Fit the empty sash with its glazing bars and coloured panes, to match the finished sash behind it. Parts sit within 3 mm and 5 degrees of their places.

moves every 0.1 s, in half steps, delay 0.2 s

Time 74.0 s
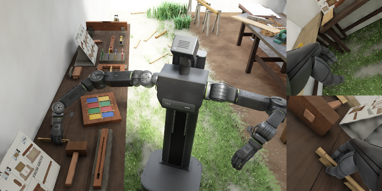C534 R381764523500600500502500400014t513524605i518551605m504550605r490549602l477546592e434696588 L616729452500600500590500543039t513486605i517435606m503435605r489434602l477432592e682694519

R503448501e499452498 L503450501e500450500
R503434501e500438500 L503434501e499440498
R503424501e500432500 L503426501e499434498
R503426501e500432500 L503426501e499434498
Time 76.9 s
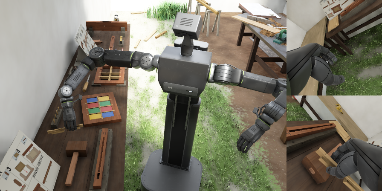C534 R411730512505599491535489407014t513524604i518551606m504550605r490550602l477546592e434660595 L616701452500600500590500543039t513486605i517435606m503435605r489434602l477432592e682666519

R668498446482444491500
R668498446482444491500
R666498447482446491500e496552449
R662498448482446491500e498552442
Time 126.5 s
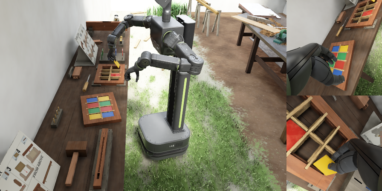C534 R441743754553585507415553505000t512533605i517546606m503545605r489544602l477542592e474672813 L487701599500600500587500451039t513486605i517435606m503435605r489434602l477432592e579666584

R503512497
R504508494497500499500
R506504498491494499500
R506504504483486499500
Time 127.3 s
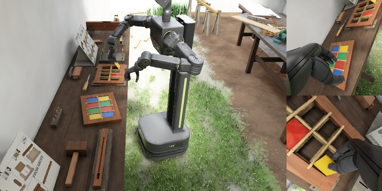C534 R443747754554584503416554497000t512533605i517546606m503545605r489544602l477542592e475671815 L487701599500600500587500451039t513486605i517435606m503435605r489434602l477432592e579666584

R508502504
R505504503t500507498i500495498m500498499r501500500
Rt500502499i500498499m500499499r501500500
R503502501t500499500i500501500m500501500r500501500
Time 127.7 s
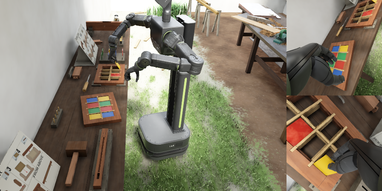C534 R444747755554584500416553488000t512533605i517546606m503545605r489544602l477542592e478670817 L487701599500600500587500451039t513486605i517435606m503435605r489434602l477432592e579666584

Rt500499500i500502500m500502500r499502500l500502500
Rt500498500i500502500m500503500r499503500l500503500
Rt500498500i500503500m500503500r500503500l500504500
Rt500495500i500505500m500505500r500506500l500505500
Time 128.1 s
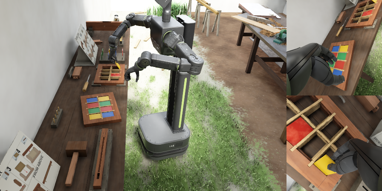C534 R444748755554584500416553488003t513532605i517548606m503547605r489546602l477543592e479671817 L487701599500600500587500451039t513486605i517435606m503435605r489434602l477432592e579666584

Ri500504500l500507500
Ri500502500
Rl500506500
R500500500503502501500t500498500i500501500m500502500r500502500l500505500
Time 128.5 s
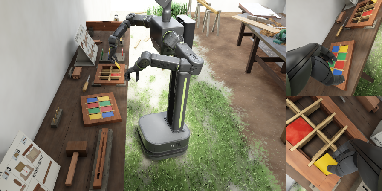C534 R444748755554584500416553488012t512527605i517552605m503551605r489551602l477549592e479671817 L487701599500600500587500451039t513486605i517435606m503435605r489434602l477432592e579666584

R494504500507508508500i500502500r500503500l500505500
R487510500512516519500l500503500
R485518500512516530500t500496500i500503500m500504500r500504500l500504500
R490524501508512537500t500498500i500501500m500502500r500502500l500502500
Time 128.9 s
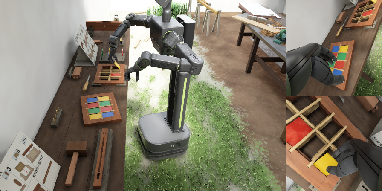C534 R443748755552585500415552490016t512525605i518554606m503553605r489554602l477555592e478671817 L487701599500600500587500451039t513486605i517435606m503435605r489434602l477432592e579666584

R494528500501506544500t500495500i500505500m500505500r500505500l500505500
R498530501500502544500t500498500i500501500m500501500r500501500l500501500
R500528500499500542500t500494500i500506500m500505500r500505500l500505500
R500524500500498538500t500499500i500501500m500501500r500501500l500501500
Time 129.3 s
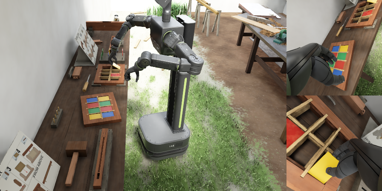C534 R441753755535594501406535498023t512522605i518557606m503557605r489558602l477559592e479672817 L487701599500600500587500451039t513486605i517435606m503435605r489434602l477432592e579666584

R498518501498498532500t500494500i500506500m500506500r500506500l500506500
R496512499497500524500t500499500i500501500m500501500r500501500l500501500
R494506500499500515500t500494500i500506500m500506500r500506500l500506500
R494502500
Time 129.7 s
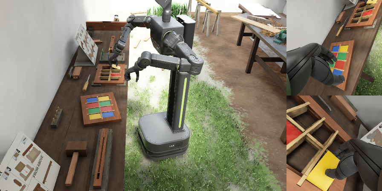C534 R440757755516599501401516498031t512518605i518562606m503561605r489562602l477563592e481675818 L487701599500600500587500451039t513486605i517435606m503435605r489434602l477432592e579666584

hold
hold
hold
hold
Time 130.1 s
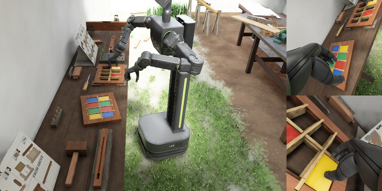C534 R438757754511599500401511498040t512513605i518566606m503566605r489567602l477568592e481676818 L487701599500600500587500451039t513486605i517435606m503435605r489434602l477432592e579666584

R501472502t500508500i500494500m500495500r501494500l500495500
R499444504501500502500r501490500
R495406516499500504500i500494500m500495500r500495500l500495500
R489386539500500506500t500504500i500494500m500495500r500495500l500495500
R475404579500500506500m500495500l500495500
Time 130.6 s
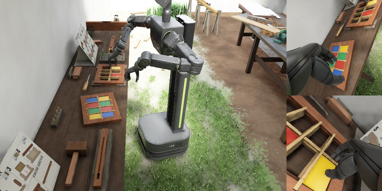C534 R438753755510599500401510498030t512519605i518561606m503562605r490560602l477564592e482675819 L487701599500600500587500451039t513486605i517435606m503435605r489434602l477432592e579666584

R461440622501500508500t501505499i500497499m500499500r500497500
R450474651499500509500t500501500i500499500m500498500
R444490667499500509500
R445494669499500511500
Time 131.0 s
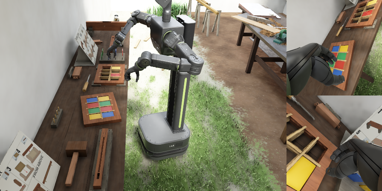C534 R434739767507600500400507498021t513523605i518556605m503558605r490557602l477559592e491666826 L487701599500600500587500451039t513486605i517435606m503435605r489434602l477432592e579666584

R446498660501500510500
R461506626501500508500
R473514586
R486512549
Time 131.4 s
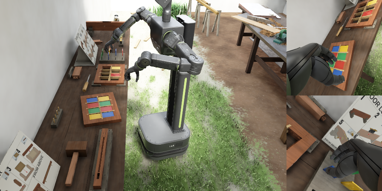C534 R425739792502600500400502497021t512522605i518556606m503556605r490557602l477558592e502660831 L487701599500600500587500451039t513486605i517435606m503435605r489434602l477432592e579666584

hold
hold
R501500502
R502500499
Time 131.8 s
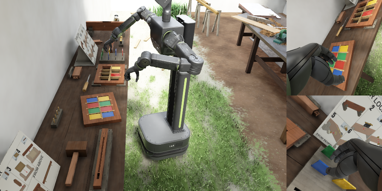C534 R422741800501600500400501497021t512522605i518556606m503556605r490557602l477558592e503659831 L487701599500600500587500451039t513486605i517435606m503435605r489434602l477432592e579666584

hold
R502502499t500504500i500496500m500497500r500497500l500497500
R502516499t500504499i500497499m500499500r500496500l500496500
R503530501t501509498i500495499m500498500l500496500
R503540501t500501500i500499500
R501540502t500504499i500497499
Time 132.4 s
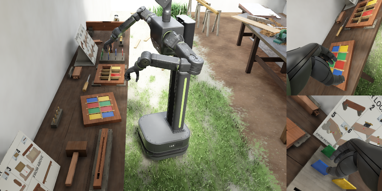C534 R422741800500600500400500497017t512525605i518554606m503555605r490554602l477556592e503659831 L487701599500600500587500451039t513486605i517435606m503435605r489434602l477432592e579666584

R503530501t500498501i500500501m500498500
Rt500502500i500499500m500499500
Rt501505498i500497499m500498499
Rt500501500i500497500m500497500r500497500l500497500
